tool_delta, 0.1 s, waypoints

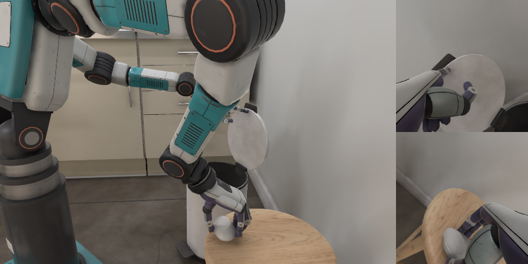R 69 459 583, 0 100 -1, 99 1 13, 43, tips 16 14 123, 21 70 123, 4 73 123, -13 68 120, -28 68 108. L 108 395 1120, 24 97 4, -96 25 -15, 2, tips 48 -69 96, 24 -143 89, 5 -29 74, -8 -26 67, -19 -29 66. Camera 935, 0 36 93, 100 -1 0

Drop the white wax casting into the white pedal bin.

R501499467500500499486t499522495i500489498m500492498r501497499l500500500 L498495501500500500499t500500500i505500501m500500500r500500503l502500498
